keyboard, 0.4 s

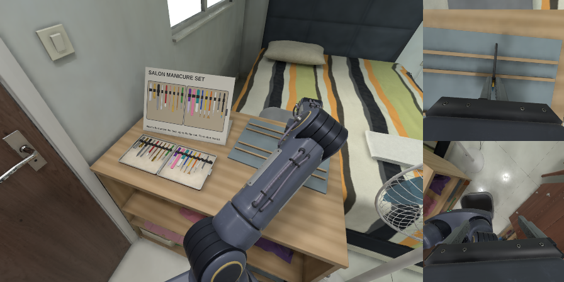R 349 338 -218, 0 100 0, 39 0 -92, 110. L 374 627 635, 11 97 22, 89 0 -46, 9. Base. Head 67 44. Camera 660, 0 70 71, 100 0 0

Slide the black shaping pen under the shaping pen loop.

L> r6 w1 x9
